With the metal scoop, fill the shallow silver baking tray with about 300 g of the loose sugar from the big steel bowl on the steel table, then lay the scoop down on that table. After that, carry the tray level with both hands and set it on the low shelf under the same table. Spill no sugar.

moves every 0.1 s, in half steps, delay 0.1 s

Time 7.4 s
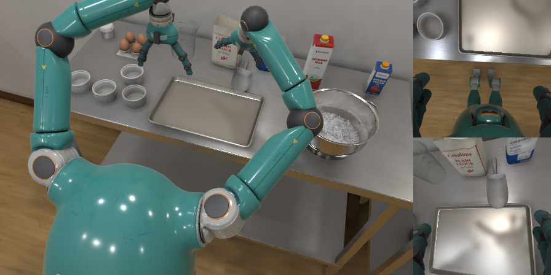C551 R530675482494586551594522473126t500425646i512574647m488574647e567668401 L472665455500600500595500469126t500575645i512426647m488426647e404634441

R502510506t500509500i500491500m500491500
R507520515t500512500i500488500m500488500
R511538526t500511500i500489500m500489500
R517552537t500508499i500496499m500496499
R519564544t500505500i500496500m500496500
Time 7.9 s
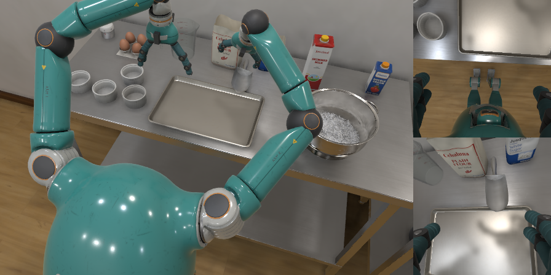C551 R532681486494586551594522473106t500438646i512561647m488561647e567670402 L472665455500600500595500469126t500575645i512426647m488426647e404634441

R520568546t500499500i500500499m500500499
R520570546t500504502i500492501m500492501
R520570546t500499500i500498500m500498500
R520568546t500507501i500494501m500494501
R520568546t500520500i500485501m500485501
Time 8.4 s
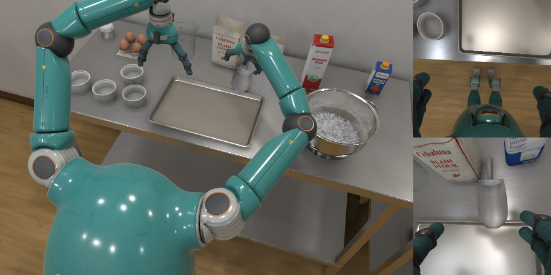C551 R538699499494586550594522473097t500441647i512556647m488556647e567679406 L472665455500600500595500469126t500575645i512426647m488426647e404634441

R520566546t500502500i500498500m500498500
R516558541t500494498i500506499m500506499
R512544530i500509499m500509499
R508528518
R505512509
